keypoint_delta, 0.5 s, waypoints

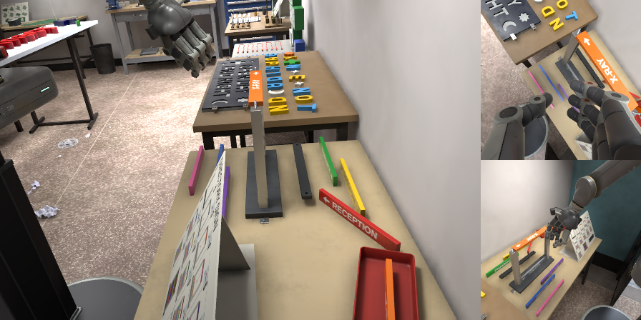R -150 242 1003, 33 91 27, 77 -9 -63, 28, tips 0 -27 176, 30 24 178, 0 24 178, -30 24 178. Base. Camera 623, -5 48 88, 100 9 0

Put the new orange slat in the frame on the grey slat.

R516524463560438559528467546t500500500i500500500m500501500r500500500 B500500500
